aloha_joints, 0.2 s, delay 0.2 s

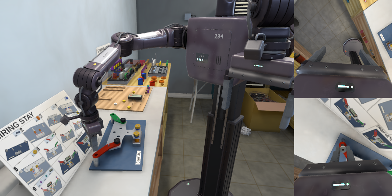R joints 88 20 -110 53 -72 10 136, 613 -195 966, 0 0 -100, -19 -98 0, 21. L joints -25 137 34 104 -77 40 134, 460 304 1247, 0 0 -100, 0 -100 0, 110. Torso joints 849. Base. Camera 880 429 1441, -62 -69 -39, -74 67 -2
[-0.429, 2.400, 0.593, 1.824, -1.343, 0.704, 2.334, 1.00, 1.533, 0.350, -1.911, 0.924, -1.264, 0.177, 2.369, 0.19, 0.849, 0.000, 0.000, 0.000]

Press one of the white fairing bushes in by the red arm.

[-0.429, 2.400, 0.593, 1.824, -1.343, 0.704, 2.334, 1.00, 1.503, 0.337, -1.915, 0.900, -1.241, 0.170, 2.364, 0.00, 0.849, 0.000, 0.000, 0.000]
